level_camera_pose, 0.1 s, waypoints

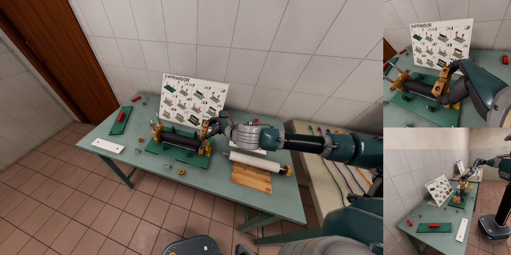R 67 433 401, -68 71 21, 30 0 95, 75, tips 15 2 125, 24 91 125, 6 91 125, -10 43 56, -22 42 51. Base. Head -11 46. Camera 613, 0 72 69, 100 0 0
R517608350432571521530500595075t500500500i500500500m500500500r500500500l500500500 B500500500 E500500

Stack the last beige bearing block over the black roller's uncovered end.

R517621350433571521530501595060t501524499i499488500m500488499 E497501
